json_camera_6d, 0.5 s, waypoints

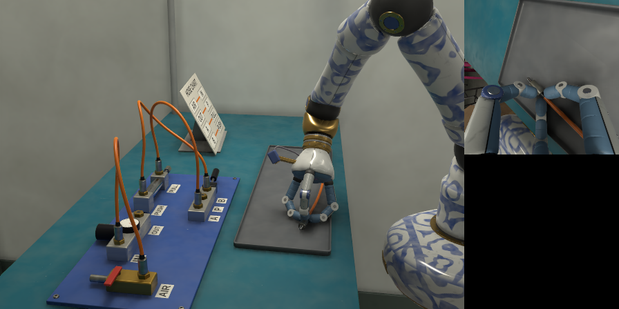R 148 135 1066, -19 95 -26, 25 30 92, 12, tips 0 -16 132, 12 6 132, -11 6 132. Base. Camera 497, 0 -94 -34
{"arm": {"position": [0.148, 0.135, 1.066], "rotation": [-0.949, -0.106, 0.297, 0.254, 0.299, 0.920], "gripper": 0.012, "thumb": [0.000, -0.016, 0.132], "index": [0.012, 0.006, 0.132], "middle": [-0.011, 0.006, 0.132]}, "base": [0.000, 0.000, 0.000]}

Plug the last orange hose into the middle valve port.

{"arm": {"position": [0.149, 0.130, 1.064], "rotation": [-0.949, -0.104, 0.298, 0.256, 0.298, 0.920], "gripper": 0.000, "thumb": [0.000, -0.014, 0.131], "index": [0.006, 0.004, 0.130], "middle": [-0.005, 0.003, 0.130]}, "base": [0.000, 0.000, 0.000]}
